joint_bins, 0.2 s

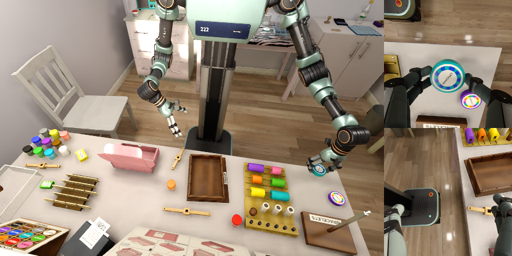R joints -12 12 111 52 -93 9, 351 -136 137, 0 64 -77, 100 -1 0, 126, tips 0 -85 139, 12 84 140, -12 84 141. L joints 15 35 64 34 -83 -105, 464 516 68, 0 0 -100, 0 100 0, 53, tips 0 36 145, 12 -35 146, -12 -34 147. Torso joints 805. Base. Camera 983 11 817, -66 -10 -74, -16 99 1

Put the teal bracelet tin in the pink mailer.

128 128 128 128 128 128 255 128 128 128 128 128 128 128 128 128 124 128 142 128 121 136 78 128 128 128 128 128 128 128 128 128 128 128 128 128
